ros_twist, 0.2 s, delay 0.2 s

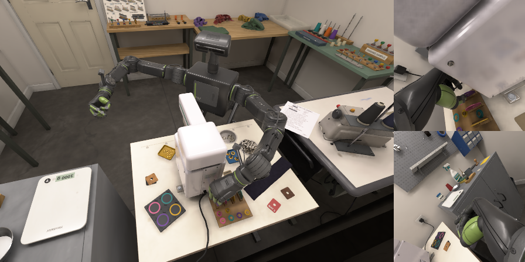R 580 -288 960, 35 92 -17, 94 -35 0, 0, tips 21 44 80, 17 48 125, 6 44 74, -10 40 66, -22 39 60. L 634 301 842, -1 0 -100, -69 72 1, 6, tips 15 -32 125, 15 -62 125, 6 -44 74, -10 -40 66, -22 -39 59. Base. Camera 940 333 1515, -62 -28 -73, -45 89 4

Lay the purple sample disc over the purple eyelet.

right_twist: {linear: {x: 0.000, y: 0.000, z: 0.000}, angular: {x: 0.00, y: 0.00, z: 0.00}}
right_gripper: {position: 0.000}
right_thumb: {thumb_x: 0.000, thumb_y: 0.000, thumb_z: 0.000}
right_index: {index_x: 0.000, index_y: 0.000, index_z: 0.000}
right_middle: {middle_x: 0.000, middle_y: 0.000, middle_z: 0.000}
right_ring: {ring_x: 0.000, ring_y: 0.000, ring_z: 0.000}
right_little: {little_x: 0.000, little_y: 0.000, little_z: 0.000}
left_twist: {linear: {x: 0.002, y: 0.004, z: -0.053}, angular: {x: 0.00, y: 0.00, z: 0.00}}
left_gripper: {position: 0.007}
left_thumb: {thumb_x: 0.000, thumb_y: 0.000, thumb_z: 0.000}
left_index: {index_x: 0.000, index_y: 0.000, index_z: 0.000}
left_middle: {middle_x: 0.000, middle_y: 0.000, middle_z: 0.000}
left_ring: {ring_x: 0.000, ring_y: 0.000, ring_z: 0.000}
left_little: {little_x: 0.000, little_y: 0.000, little_z: 0.000}
cmd_vel: {linear: {x: 0.000, y: 0.000}, angular: {z: 0.00}}
